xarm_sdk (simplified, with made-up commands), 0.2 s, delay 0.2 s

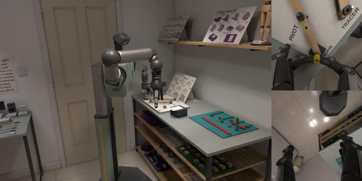R 378 -347 351, 0 -1 -100, 0 100 -1, 126, tips 0 -75 145, 23 74 147, 0 74 147, -23 74 147. L 135 699 66, 2 3 -100, -53 -85 -3, 11, tips 0 15 128, 23 -79 145, 0 -13 130, -23 -78 145. Base. Camera 519 -1660 800, -20 94 -27, 98 19 -5
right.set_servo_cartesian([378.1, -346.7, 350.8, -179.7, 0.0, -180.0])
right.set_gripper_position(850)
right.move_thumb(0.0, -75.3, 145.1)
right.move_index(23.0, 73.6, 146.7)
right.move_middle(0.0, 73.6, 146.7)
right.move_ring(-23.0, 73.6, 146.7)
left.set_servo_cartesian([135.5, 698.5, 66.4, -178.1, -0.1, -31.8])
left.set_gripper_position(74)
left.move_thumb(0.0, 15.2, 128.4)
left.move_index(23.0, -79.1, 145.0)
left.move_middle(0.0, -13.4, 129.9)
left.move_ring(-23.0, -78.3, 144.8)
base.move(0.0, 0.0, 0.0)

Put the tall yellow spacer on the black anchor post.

right.set_servo_cartesian([378.6, -346.4, 350.7, -179.6, 0.0, -180.0])
left.set_servo_cartesian([135.2, 698.4, 58.7, -178.2, 0.0, -31.8])
left.set_gripper_position(0)
left.move_thumb(0.0, 4.3, 122.1)
left.move_index(23.0, -79.7, 144.6)
left.move_middle(0.0, 4.4, 119.2)
left.move_ring(-23.0, -78.8, 144.8)
